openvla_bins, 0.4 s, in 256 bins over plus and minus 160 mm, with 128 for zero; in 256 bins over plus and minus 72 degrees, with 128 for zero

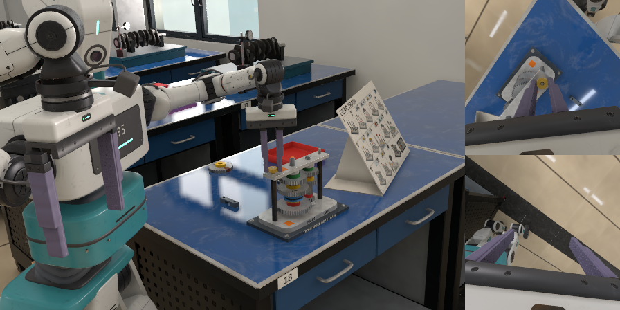R -198 93 753, 6 94 34, -34 34 -88, 128. L 109 32 1479, 6 93 35, -100 6 1, 24. Base. Camera 731, -6 -94 -34

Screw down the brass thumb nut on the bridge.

128 128 128 128 128 128 255 128 128 128 133 214 160 27 128 128 128
